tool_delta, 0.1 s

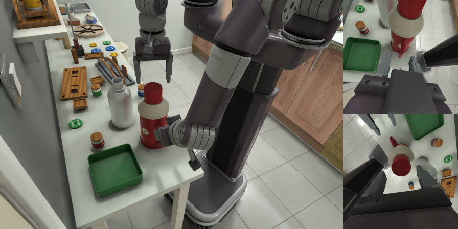R -41 372 582, 1 100 1, -99 1 -13, 82. L 5 488 461, -27 69 66, 92 0 38, 50. Base. Camera 1454, 3 67 74, 100 -4 0

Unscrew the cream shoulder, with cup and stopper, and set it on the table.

R500500509 L502503511502500499500 B500500500
